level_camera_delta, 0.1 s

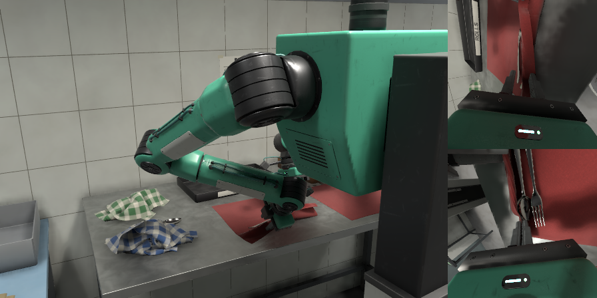R 230 511 1140, 15 94 -31, -39 35 85, 2. L 121 531 1062, -24 71 66, 30 70 -65, 30. Base. Camera 567, -1 27 96, 100 3 0

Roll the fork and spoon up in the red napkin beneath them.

R500500500500500500502 L483499489499498502500
